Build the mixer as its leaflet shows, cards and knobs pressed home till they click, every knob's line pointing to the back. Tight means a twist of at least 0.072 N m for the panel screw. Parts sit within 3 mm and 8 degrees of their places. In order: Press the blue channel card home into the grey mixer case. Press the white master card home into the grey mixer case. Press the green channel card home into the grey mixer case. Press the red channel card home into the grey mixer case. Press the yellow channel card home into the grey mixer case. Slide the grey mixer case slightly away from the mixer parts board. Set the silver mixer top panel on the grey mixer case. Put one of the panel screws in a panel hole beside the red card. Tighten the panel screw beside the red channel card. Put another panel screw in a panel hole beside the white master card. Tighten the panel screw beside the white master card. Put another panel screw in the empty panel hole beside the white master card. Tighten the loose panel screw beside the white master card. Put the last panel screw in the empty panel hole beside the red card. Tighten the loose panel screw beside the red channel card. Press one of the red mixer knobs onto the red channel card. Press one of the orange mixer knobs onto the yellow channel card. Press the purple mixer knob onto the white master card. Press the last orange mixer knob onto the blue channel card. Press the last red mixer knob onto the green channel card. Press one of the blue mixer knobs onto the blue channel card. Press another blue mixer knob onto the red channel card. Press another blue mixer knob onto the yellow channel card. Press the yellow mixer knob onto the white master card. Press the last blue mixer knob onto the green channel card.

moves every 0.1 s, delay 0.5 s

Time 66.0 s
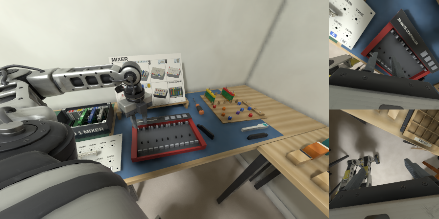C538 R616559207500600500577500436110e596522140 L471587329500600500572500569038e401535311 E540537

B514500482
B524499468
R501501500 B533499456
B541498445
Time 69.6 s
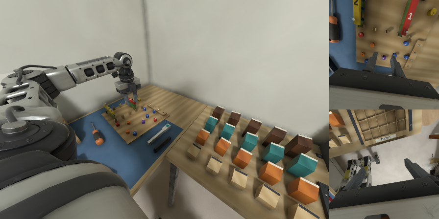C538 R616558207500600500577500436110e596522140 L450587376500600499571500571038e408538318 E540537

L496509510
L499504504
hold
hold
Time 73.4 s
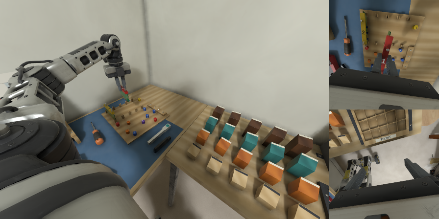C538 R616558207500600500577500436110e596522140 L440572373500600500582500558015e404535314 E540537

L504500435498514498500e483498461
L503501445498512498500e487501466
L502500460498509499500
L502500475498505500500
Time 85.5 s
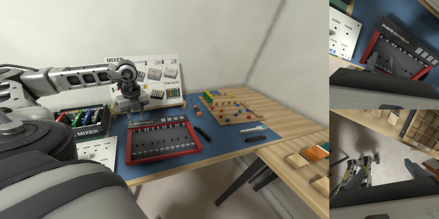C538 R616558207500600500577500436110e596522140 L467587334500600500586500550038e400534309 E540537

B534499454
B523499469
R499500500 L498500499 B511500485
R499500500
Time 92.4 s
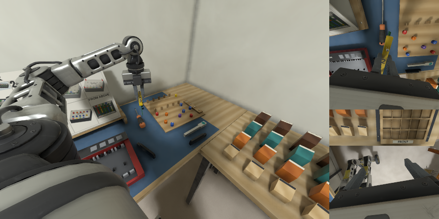C538 R616558207500600500577500436110e596522140 L468572353500600498598501520015e410537320 E540537

L500500496
hold
hold
B498500502
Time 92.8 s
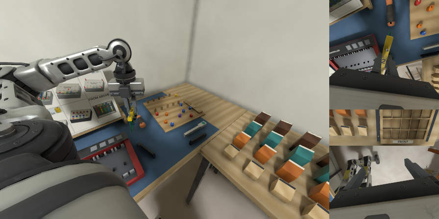C538 R616558207500600500577500436110e596522141 L465572330500600496600500505015e399534309 E540537

B491500510
B481500523
B469499537
R499499500 L498500499 B458498549
B449497559
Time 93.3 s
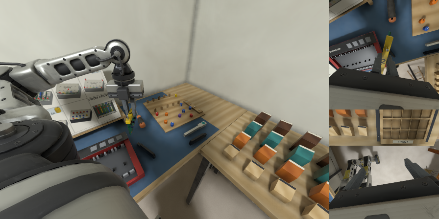C538 R616558207500600500577500436110e596522140 L465572328500600494600501504015e398534308 E540537

R499500500 L498499499 B443497567
B439496573
B437495576
B436495576
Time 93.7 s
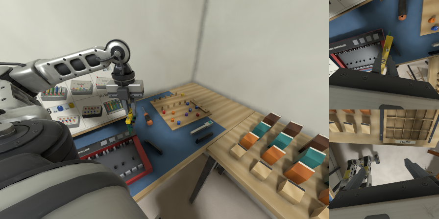C538 R616558207500600500577500436110e596522140 L464572328500600494600501504015e398534308 E540537

R501500500 B438496573
B443496568
B449497561
B457498552
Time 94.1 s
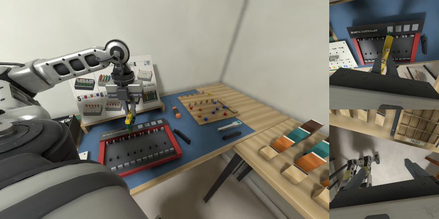C538 R616558207500600500577500436110e597523141 L464572328500600494600500504015e393533302 E540537

B467499540
R501500500 L502500501 B478499527
B489500513
R501501499
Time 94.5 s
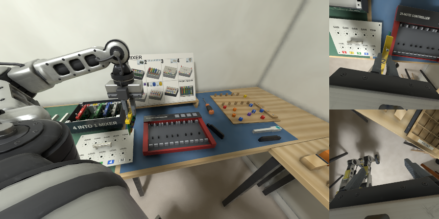C538 R616558207500600500577500436110e597523141 L464572328500600495600500504015e395533303 E540537

hold
hold
hold
hold
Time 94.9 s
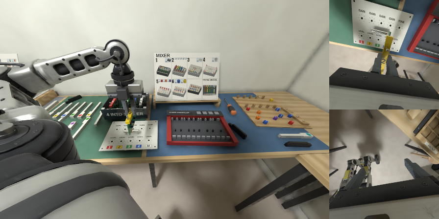C538 R616558207500600500577500436110e596523141 L465572328500600495600500504015e398534308 E540537

hold
L494500511
L487500524
L480500538
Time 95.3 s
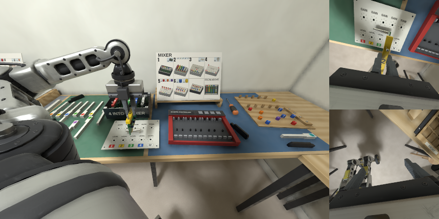C538 R616558207500600500577500436110e596522140 L465572328500600494600500504015e398534308 E540537

L474500549
L471500556
L469499558
L469499558
L469500559
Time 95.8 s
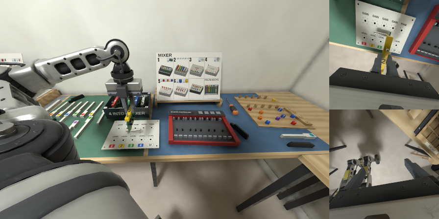C538 R616558207500600500577500436110e596522140 L462572333500600494600500504015e398533307 E540537

L469500559
L470500558
L474502552
L478504544
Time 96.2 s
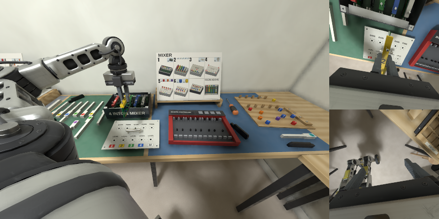C538 R616558207500600500577500436110e596522140 L450572356500600494600500504015e400534310 E540537

L485512531
L492522517
L496526508
L498524503
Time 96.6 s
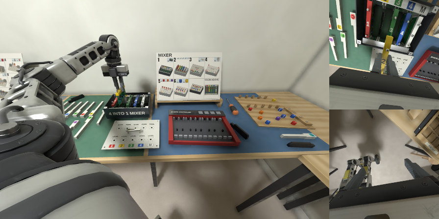C538 R616558207500600500577500436110e596522140 L437572380500600494600500504015e410537320 E540537

L501516500
hold
L500500500
L500499500500500499500
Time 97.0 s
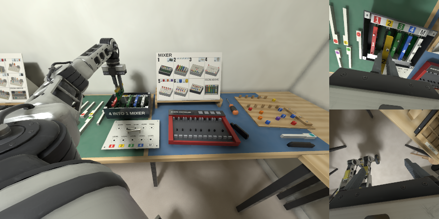C538 R616558207500600500577500436110e596522140 L429579394500600494600501504015e422539327 E540537

hold
hold
L500503500
L501507500
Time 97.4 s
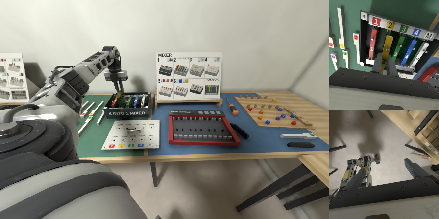C538 R616558207500600500577500436110e596522140 L429585394500600494600501504015e421540326 E540537

L501509500
L500508500501501500500
L500505501
L500502502
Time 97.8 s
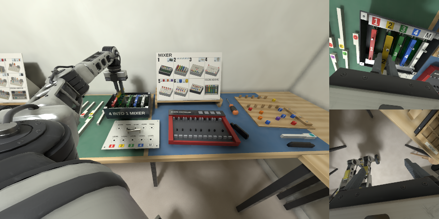C538 R616558207500600500577500436110e596522140 L429585394501600495600500504015e421540326 E540537

L501503502502500500500
L500507499505500501500
L500515498505500500500
L501522499
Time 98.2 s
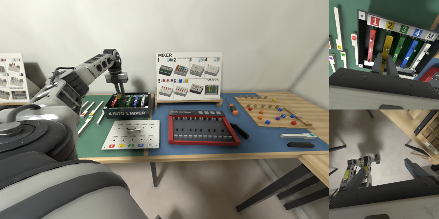C538 R616558207500600500577500436110e596522140 L430588394500600495600500503015e420541326 E540537

L501524499
L501522499
L500519500e500501499
L500519500
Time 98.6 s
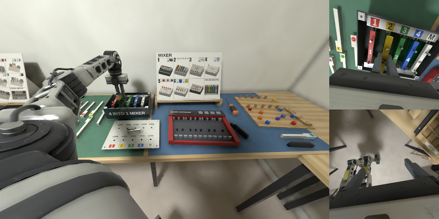C538 R616558207500600500577500436110e596522141 L430590395499600498600501503015e418542325 E540537

L500518500
L501517500
hold
hold
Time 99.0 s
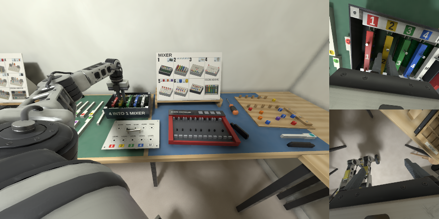C538 R616558207500600500577500436110e596522140 L430599394500600500600500503015e416544323 E540537

L500507500
L500499500
L500497500
L500497500499500500520
hold
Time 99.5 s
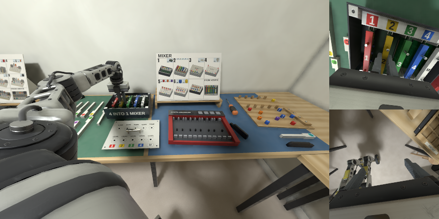C537 R616559207500600500577500436110e596522141 L429600395500600501600500504015e416544324 E540537

hold
hold
L500499500
L500490500
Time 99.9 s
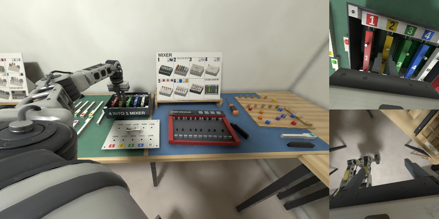C538 R616558207500600500577500436110e596522140 L430600394500600501600500503015e415543323 E540537

L497481500500500500484
L484482499
L469489498
L460495499
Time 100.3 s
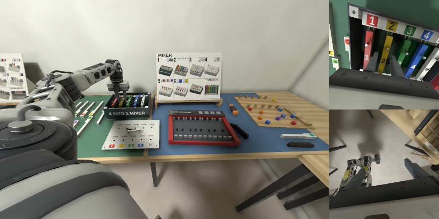C538 R616558207500600500577500436110e596522140 L430599394500600501600500503035e416543323 E540537

L460499499
L468501499
L478501499
L489501500
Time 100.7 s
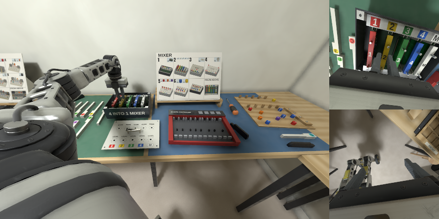C538 R616558207500600500577500436110e596522140 L425593394500600501600500503019e414541322 E540537

hold
L500500500
hold
L500502500499500500500
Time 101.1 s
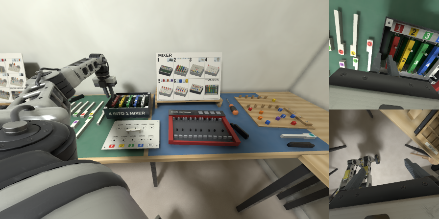C538 R616558207500600500577500436110e596522140 L411592393500600500600500503019e412540321 E540537

L500510500
L501519501
L500523501
L500520500
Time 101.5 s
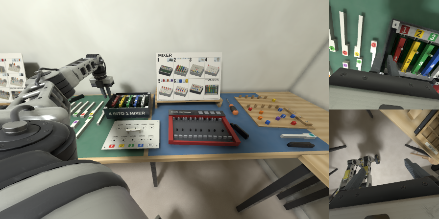C538 R616558207500600500577500436110e596522140 L408592393500600501600500503019e412540321 E540537

L500512500
L500504500
hold
L500500500500500500482
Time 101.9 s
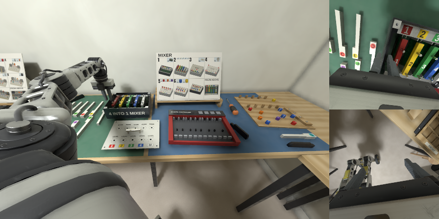C538 R616558207500600500577500436110e596522140 L409598394500600500600500503019e413541322 E540537

hold
hold
hold
hold
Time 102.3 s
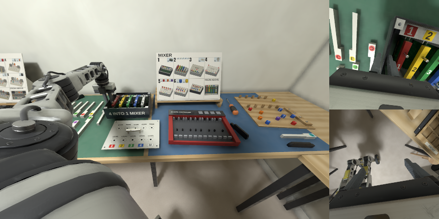C538 R616558207500600500577500436110e596522140 L408602394500600500600500503019e414543322 E540537

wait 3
L501500500
hold
hold
L498500500
L495500500
L491500500
L488500500
L485500500
L483500500
